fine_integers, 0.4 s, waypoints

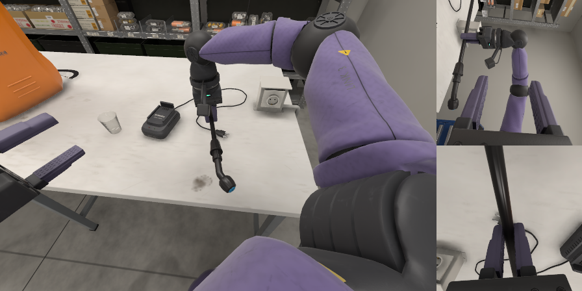R 400 -268 170, -7 -7 -100, 52 85 -10, 11. L 338 18 318, 38 -92 -2, -2 -3 100, 48. Camera 97 -50 475, 51 -41 -75, -63 -78 0
39992,-26822,16978,-8429,-29729,1317,1120,33770,1755,31815,15733,2867,3269,4751

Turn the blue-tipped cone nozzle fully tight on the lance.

37038,-27194,16179,-2300,-31050,1018,0,33803,1846,33909,15666,2896,3371,4751
